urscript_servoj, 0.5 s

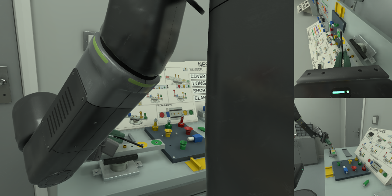R joints -43 25 117 -66 71 50, 461 76 114, 51 -70 -50, -29 40 -87, 4. Torso joints 374. Base. Camera 18 194 364, 88 -38 -29, -37 -92 7
servoj([-0.7525, 0.4397, 2.0419, -1.1507, 1.2344, 0.8736])
rq_move(245)
set_torso([0.374])
set_base([0.000, 0.000, 0.0000])

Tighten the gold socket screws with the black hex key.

servoj([-0.7520, 0.4525, 2.0500, -1.1580, 1.2254, 0.8937])
rq_move(255)
set_base([0.000, 0.000, 0.0002])
